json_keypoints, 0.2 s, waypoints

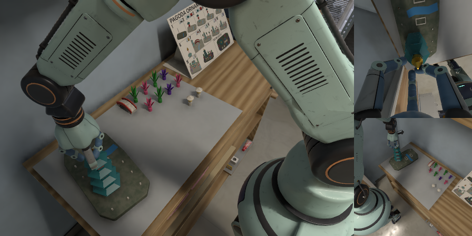R 455 248 987, 0 0 -100, -75 -66 0, 23, tips 0 -24 147, 0 13 139, -20 9 146. Base. Camera 73 374 1516, 40 -52 -75, -79 -61 0
{"arm": {"points": [455.5, 247.4, 1107.5, 471.2, 262.2, 987.5, 439.2, 233.9, 987.4], "thumb": [0.0, -23.5, 146.5], "index": [-0.1, 12.5, 138.8], "middle": [-20.2, 8.8, 146.2]}, "base": [0.0, 0.0, 0.000]}

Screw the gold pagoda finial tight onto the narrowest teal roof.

{"arm": {"points": [458.7, 244.8, 1106.2, 481.7, 266.0, 986.3, 435.4, 224.7, 986.1], "thumb": [0.0, -24.6, 146.8], "index": [34.9, 17.5, 147.8], "middle": [-21.5, 12.3, 147.1]}, "base": [0.0, -0.1, 0.000]}
